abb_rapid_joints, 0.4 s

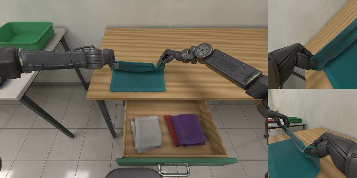R joints 68 45 -75 76 123 -38 -15, 621 -133 895, -11 63 -77, 87 43 23, 0, tips 12 37 105, 19 44 106, 3 42 108, -11 38 102, -22 39 91. L joints 95 38 -110 101 31 -50 84, 627 111 898, 30 -5 -95, -94 16 -31, 0, tips 13 -31 105, 18 -44 106, 5 -41 105, -10 -38 102, -24 -40 92. Torso joints 656. Base. Head 0 52. Camera 130 0 1319, 61 0 -79, 0 -100 0
T_ROB_R: MoveAbsJ [67.7,45.3,-74.6,75.7,123.1,-37.9,-15.0], vmax, fine, tool0;
T_ROB_R: g_MoveTo 0.0;
T_ROB_R: Set_thumb [11.7,36.9,104.9];
T_ROB_R: Set_index [18.6,43.9,106.0];
T_ROB_R: Set_middle [2.9,42.0,107.7];
T_ROB_R: Set_ring [-10.5,38.1,102.5];
T_ROB_R: Set_little [-22.3,38.6,90.9];
T_ROB_L: MoveAbsJ [94.6,38.5,-110.3,101.4,31.3,-49.7,84.0], vmax, fine, tool0;
T_ROB_L: g_MoveTo 0.0;
T_ROB_L: Set_thumb [13.3,-31.0,105.1];
T_ROB_L: Set_index [18.1,-44.2,106.1];
T_ROB_L: Set_middle [4.5,-41.2,105.2];
T_ROB_L: Set_ring [-10.4,-38.2,102.5];
T_ROB_L: Set_little [-23.6,-39.5,92.1];
Set_torso [656.3];
Set_base [0.0,0.0,0.0];
Set_head [0.1,52.1];

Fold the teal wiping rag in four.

T_ROB_R: MoveAbsJ [58.6,51.5,-69.9,87.0,123.0,-31.2,-27.2], vmax, fine, tool0;
T_ROB_R: Set_thumb [19.6,77.7,77.0];
T_ROB_R: Set_index [14.9,18.5,91.9];
T_ROB_R: Set_middle [5.1,25.7,97.2];
T_ROB_R: Set_ring [-10.5,38.0,102.4];
T_ROB_R: Set_little [-22.4,38.5,90.8];
T_ROB_L: MoveAbsJ [86.2,43.3,-109.1,112.6,7.8,-57.4,96.7], vmax, fine, tool0;
T_ROB_L: Set_thumb [19.6,-72.3,77.5];
T_ROB_L: Set_index [14.8,-17.3,91.9];
T_ROB_L: Set_middle [4.1,-29.1,97.9];
T_ROB_L: Set_ring [-10.4,-38.1,102.5];
T_ROB_L: Set_little [-23.5,-39.5,92.1];
Set_base [0.2,-0.2,0.0];
